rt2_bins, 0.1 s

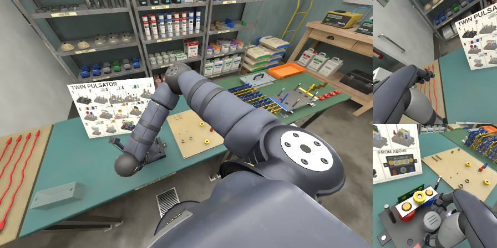R 434 -69 51, 33 15 -93, 20 -98 -8, 48, tips 15 15 124, 24 77 125, 6 78 125, -10 40 66, -21 39 59. L 574 264 348, 0 0 -100, -100 0 0, 96, tips 15 12 123, 21 -106 124, 4 -106 125, -13 -107 122, -28 -104 102. Base. Head -39 51. Camera 109 -48 614, 49 -39 -78, -63 -78 0

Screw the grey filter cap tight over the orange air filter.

0 128 128 128 128 128 128 132 128 130 128 128 126 128 128 126 128 128 128 128 128 128 128 128 128 128 128 128 128 0 128 128 128 128 128 128 128 128 128 128 128 128 128 128 128 128 128 128 128 128
